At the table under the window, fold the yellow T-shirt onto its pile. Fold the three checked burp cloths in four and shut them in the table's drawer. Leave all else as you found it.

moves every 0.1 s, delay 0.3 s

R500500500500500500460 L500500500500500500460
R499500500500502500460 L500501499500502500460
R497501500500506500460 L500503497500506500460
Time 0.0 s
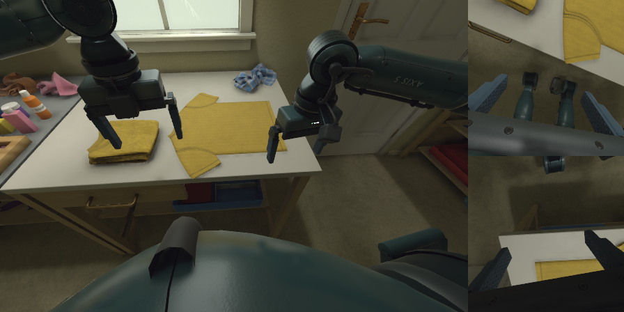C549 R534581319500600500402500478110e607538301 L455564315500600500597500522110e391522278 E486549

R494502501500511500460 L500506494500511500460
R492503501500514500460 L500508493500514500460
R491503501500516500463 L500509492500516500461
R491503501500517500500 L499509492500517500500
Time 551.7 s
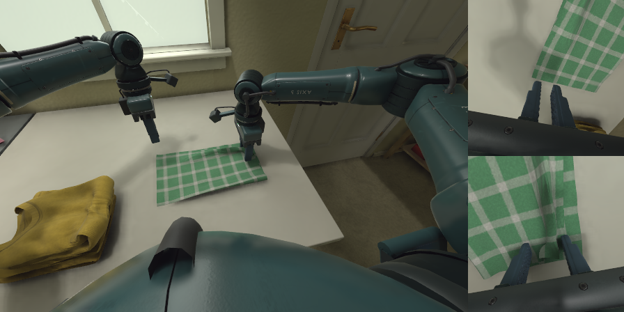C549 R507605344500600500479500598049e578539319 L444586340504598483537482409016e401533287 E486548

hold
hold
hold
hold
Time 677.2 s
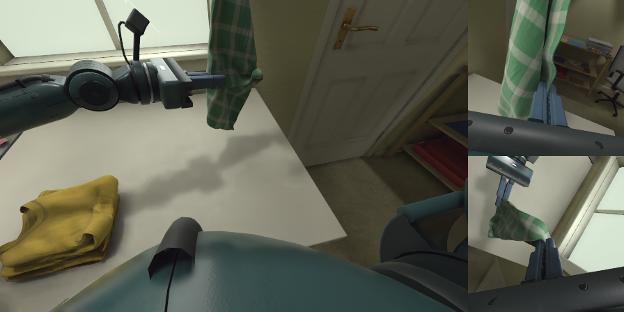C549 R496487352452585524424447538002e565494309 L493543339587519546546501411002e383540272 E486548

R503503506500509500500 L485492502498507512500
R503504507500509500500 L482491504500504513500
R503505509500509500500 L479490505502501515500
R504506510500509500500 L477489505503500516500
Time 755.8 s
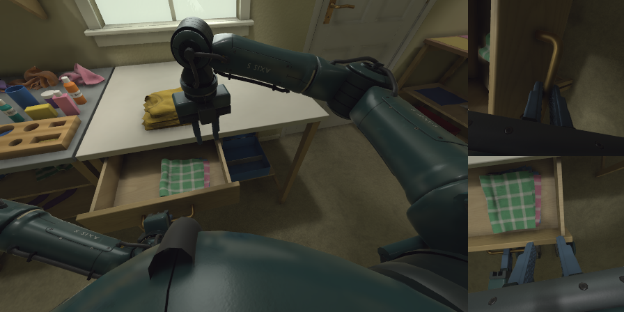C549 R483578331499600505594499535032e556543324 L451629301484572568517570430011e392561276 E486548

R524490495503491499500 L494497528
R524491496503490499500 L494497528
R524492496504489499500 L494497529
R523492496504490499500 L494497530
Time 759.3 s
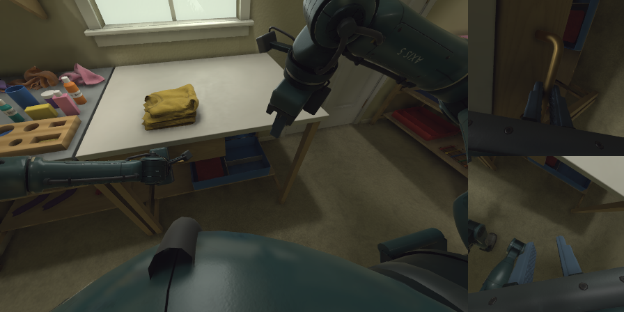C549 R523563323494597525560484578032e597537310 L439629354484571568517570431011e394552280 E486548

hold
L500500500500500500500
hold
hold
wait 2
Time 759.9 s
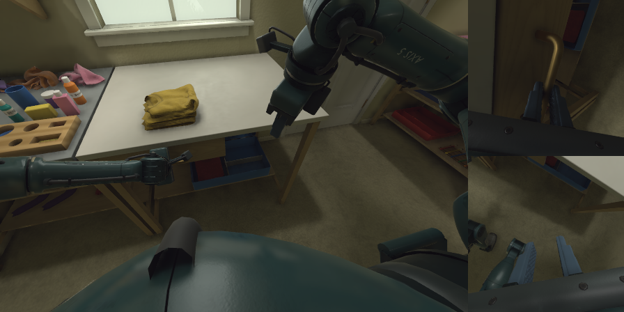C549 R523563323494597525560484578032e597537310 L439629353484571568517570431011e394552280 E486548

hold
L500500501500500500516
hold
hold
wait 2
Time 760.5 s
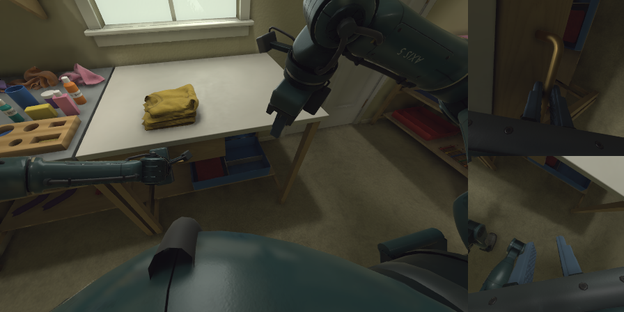C549 R523563323494597525560484578032e597537310 L439629354484571568517570431017e394552280 E486548

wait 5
L500501499
hold
hold
hold
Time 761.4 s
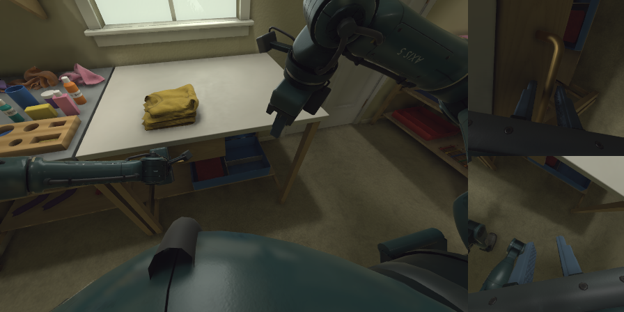C549 R523563323494597525560484578032e597537310 L439629354484571568517570431027e394552280 E486548

L502493493
L504485486
L505476479500499499500
L506472474499498498500
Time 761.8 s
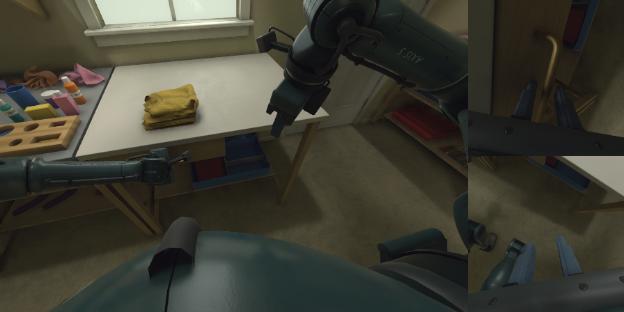C549 R523563323494597525560484578032e597537310 L439629353484571568517570431027e394552280 E486548

L505469471497496496500e487482491
L504469471496494494500e488481491
L503469471495492493500e488483490
L502469470495492492500e488485488
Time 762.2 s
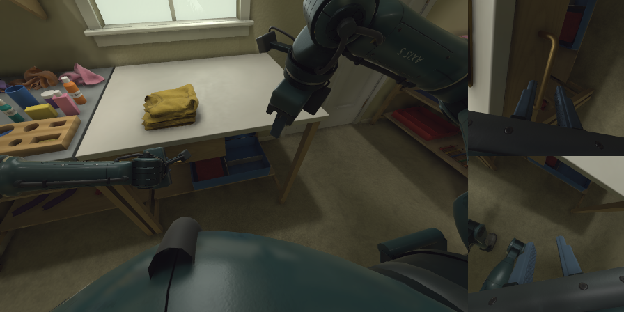C549 R523563323494597525560484578032e597537310 L441617342484573566521568430027e388546276 E486548

L501468471495492492500e487483487
L499468471495492492500
L498468472494492493500
L497468473494492493500
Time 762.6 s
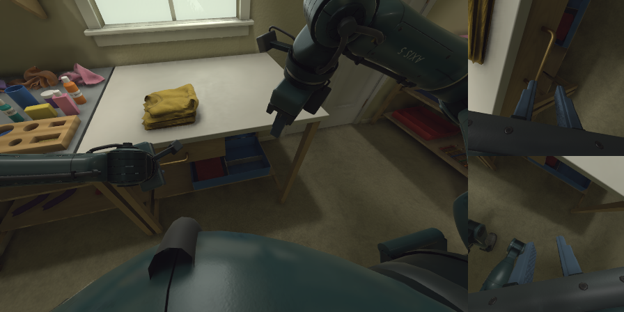C549 R523563323494597525560484578032e597537310 L442605331485578561534561429027e384541273 E486548

L496466474493492494500
L494466474493492494500
L493466475493491494500e491480482
L491467475493491494500
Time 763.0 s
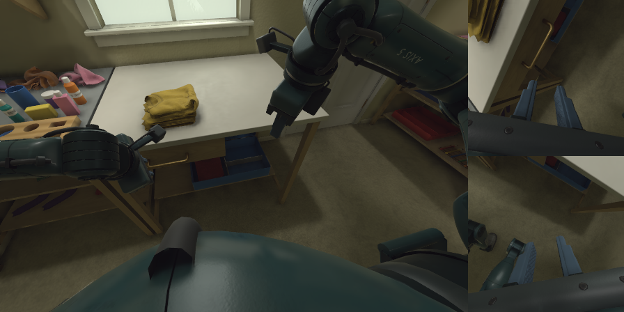C549 R523563323494597525560484578032e597537310 L441592319488584552548551429027e378534266 E486548

L491469478493492494500
L492473481494494495500
L494479486496495496500
L495486491497497498500
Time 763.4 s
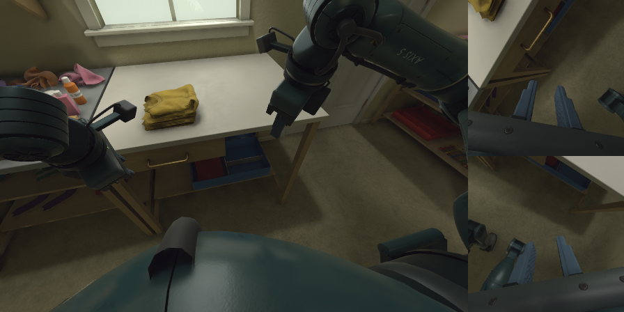C549 R523563323494597525560484578032e597537310 L438578308489590542561540431027e374527258 E486548

L497493496498498499500
hold
L500500500
hold
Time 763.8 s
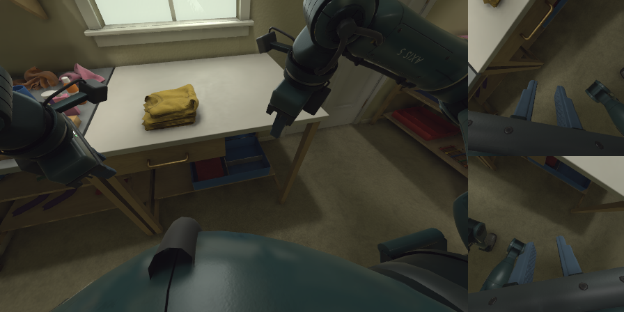C549 R523563323494597525560484578032e597537310 L435570303491593537566533433027e371523252 E486548

hold
B507500500
B518500500
B532500501
B544500501
B554500501
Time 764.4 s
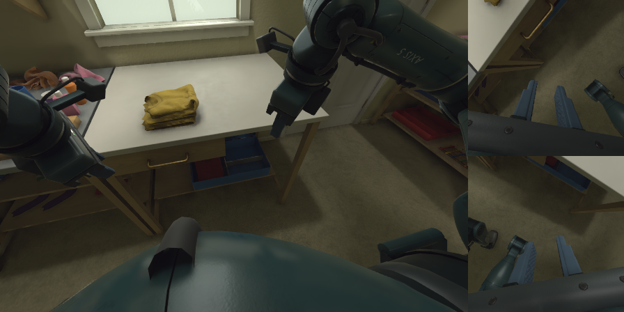C549 R523563323494597525560484578032e596537310 L435569303491593536567533433027e371523252 E486548

B560500501
B563500501
B564500501
B563501501
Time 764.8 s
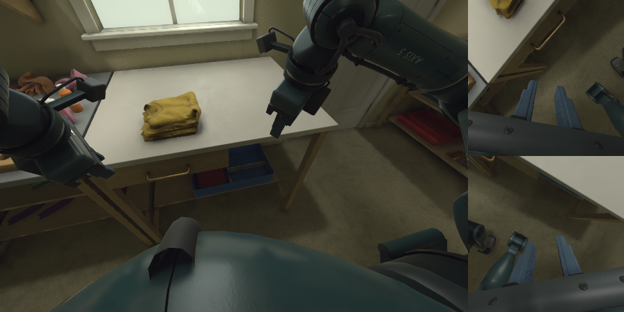C549 R523563323494597525560484578032e597537310 L435569303491593536567533433027e371523252 E486548

B557501501
B549500501
B539500501
B527500501
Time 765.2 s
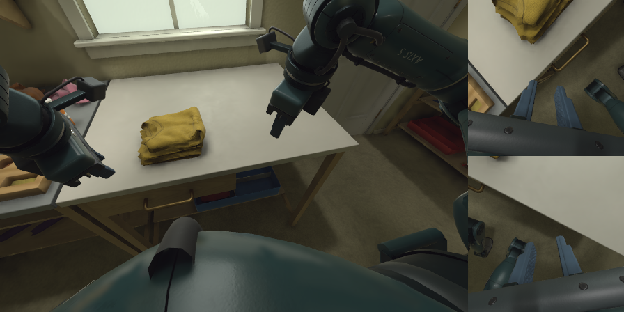C549 R523563323494597525560484578032e597537310 L435570303491593536567532433027e371523252 E486548

B514500500
hold
hold
hold
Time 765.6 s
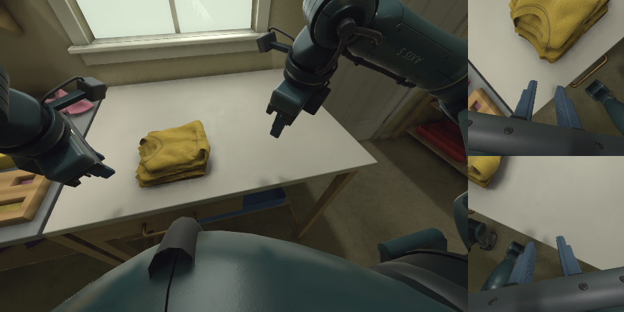C549 R523563323494597524560484578032e597537309 L435570302491593536567532433027e371523251 E486548

hold
hold
hold
R493500503499497499540e496494503
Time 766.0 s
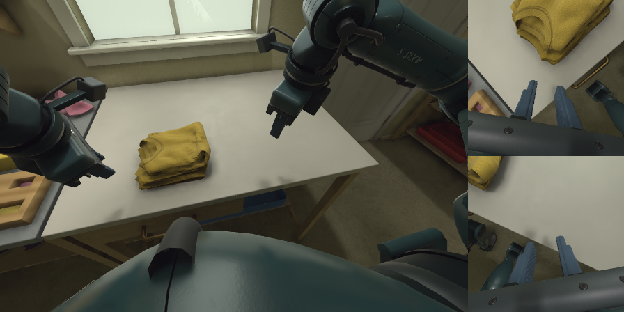C549 R523563323494597525560484578032e597537310 L435570303491593536567532433027e371523252 E486548

R485500507498493498540e490489507
R477500511498489497540e483483510
R472500513497486497540e475486513
R470500514497485496540e472485513
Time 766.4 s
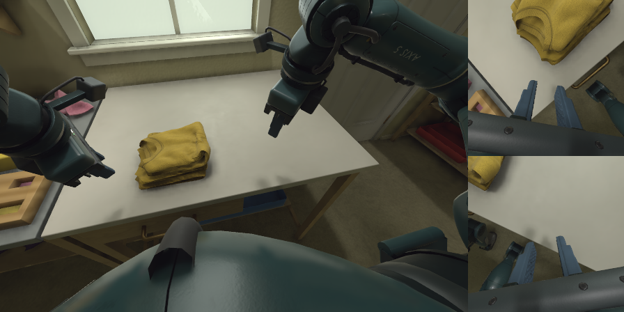C549 R521563324494597524558484580036e596536310 L435569303491593536567533433027e371523252 E486548

R469500514497485496540e472486512
R470500513497485497539e470491511
R470500512496485497500
R470501511497485497500
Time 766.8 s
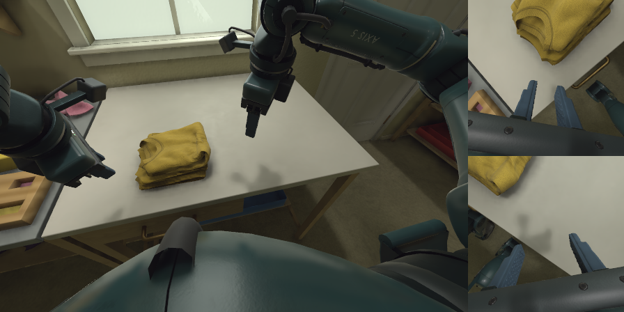C549 R509563330496598518540485591072e586530315 L435570303491593536567532433027e371523252 E486548

R470501511497485497500
R470504510496485497500
R470509509496485498500
R470514508496485499500
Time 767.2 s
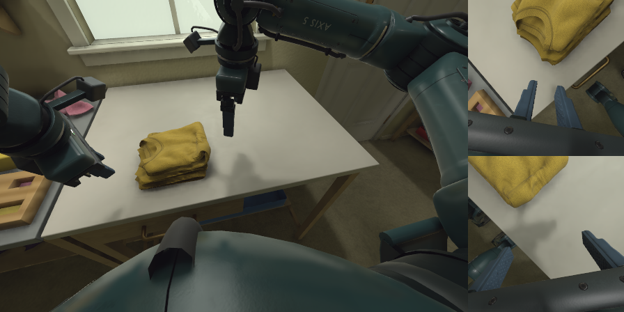C549 R496563335497599512518489598107e573527320 L435569303491593536567533433027e371523252 E486548

R471517508496485499500
R474517507497486498500
R478516506497488498500
R483513504498491499500
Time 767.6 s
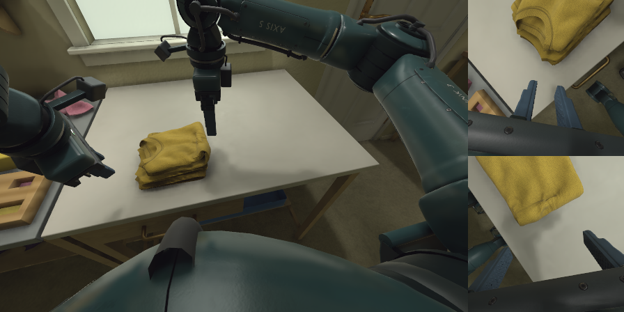C549 R482568339498600504493496600107e556530323 L435569303491593536567533433027e371523252 E486548

R488509502499494500500
R494504501
R498501501500499500500
hold
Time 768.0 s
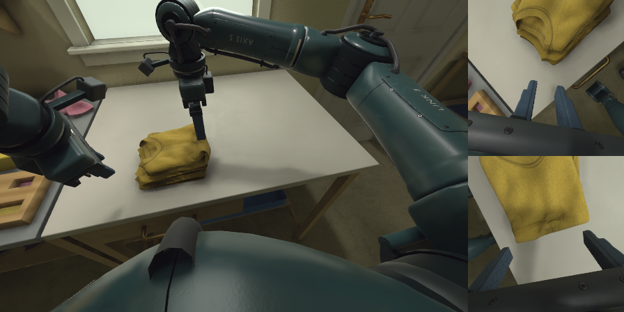C549 R475574341500600501479500598107e548532323 L435569303491593536567532433027e371523252 E486548

hold
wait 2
R500501500500500500494
R500504501
R500506501
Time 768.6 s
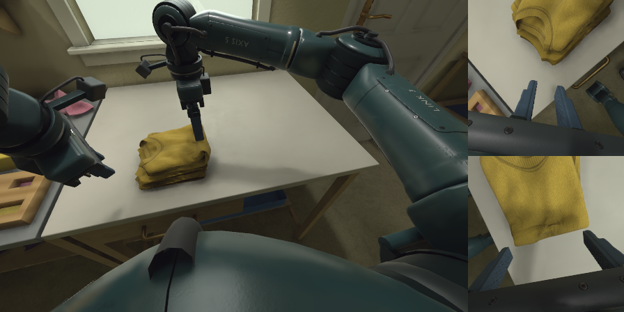C549 R474574341500600500478500597107e546532323 L435569303491593536567532433027e371523252 E486548

R501506502
R501506502
R500506502
R500506501
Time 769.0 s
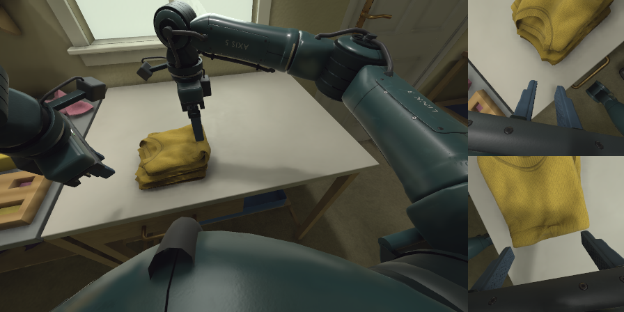C549 R474576341500600500478500597101e546533323 L435569303491593536567532433027e371523252 E486548

R500505501499500501500
R500505501
R500506501
R500506501
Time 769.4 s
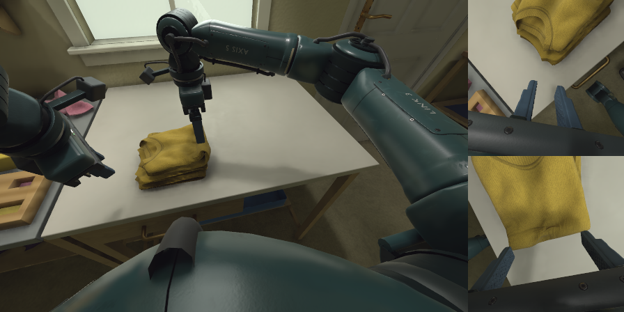C549 R474578342500600500478500597101e547534323 L435569303491593536567532433027e371523252 E486548

R500506501
R500506501
R500506500
R500505500
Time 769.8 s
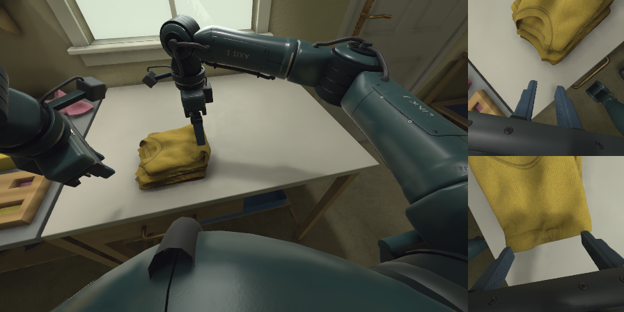C549 R474581342499600499478500597101e547535324 L435569303491593536567532433027e371523252 E486548

R500505500
R500506500
R499506500
R499506500
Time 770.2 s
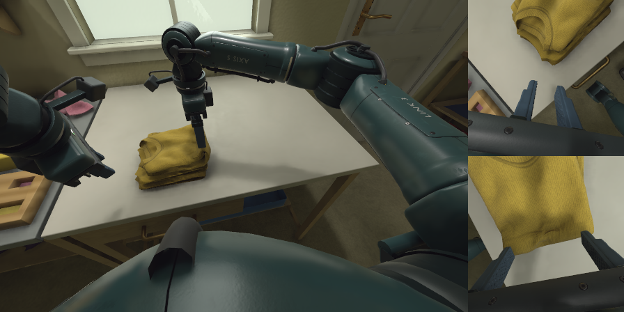C549 R474583343500600499478500597101e547537324 L435569303491593536567532433027e371523252 E486548

R499506499
R500506499
R499506500
R499506500
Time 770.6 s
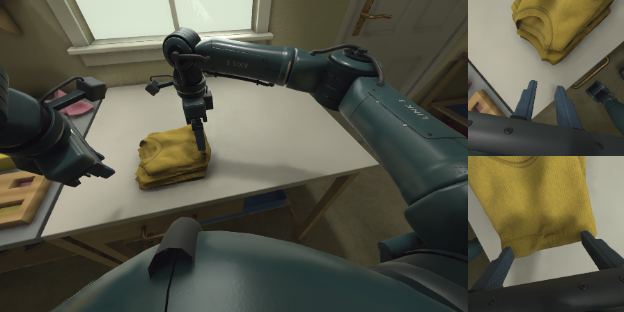C549 R474586343499600499478500597101e547538324 L435569303491593536567532433027e371523252 E486548

R499506500
R499505500
R499505500
R499503499
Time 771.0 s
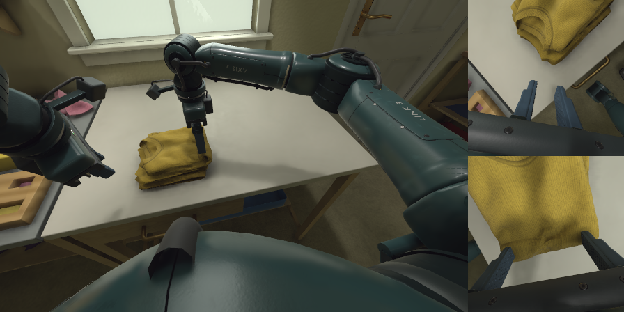C549 R473588342500600499478500597101e547539324 L435569303491593536567532433027e371523252 E486548

hold
hold
R500500500
hold
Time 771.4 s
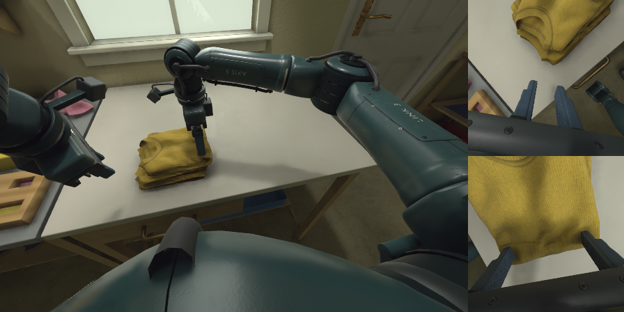C549 R473590342499600499478500597101e547540324 L435569303491593536567532433027e371523252 E486548

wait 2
R500502500
R500503500
R500503500
R500502500
R500502500
R500503500
R500503500
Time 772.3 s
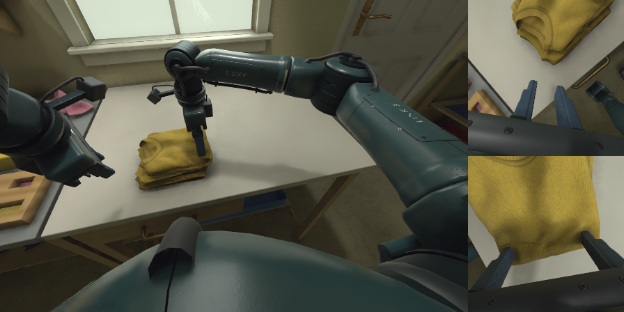C549 R473591342499600499478500597101e547540324 L435569303491593536567532433027e371523252 E486548

R500503500
R500503500
hold
R500502500
